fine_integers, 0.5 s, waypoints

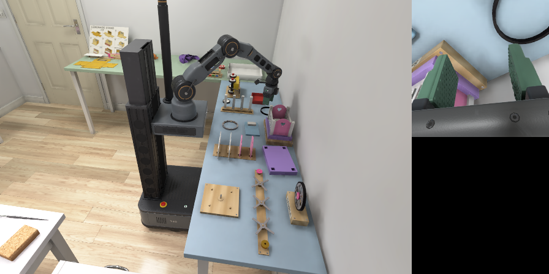R 559 201 115, 0 -1 -100, 49 87 -1, 58. Base. Camera 265 -1136 785, -5 80 -59, 100 8 2
55888,20108,11496,7943,30381,-201,5800,0,0,0

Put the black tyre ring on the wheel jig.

59286,27787,6758,10253,29617,-72,5800,-1,0,0
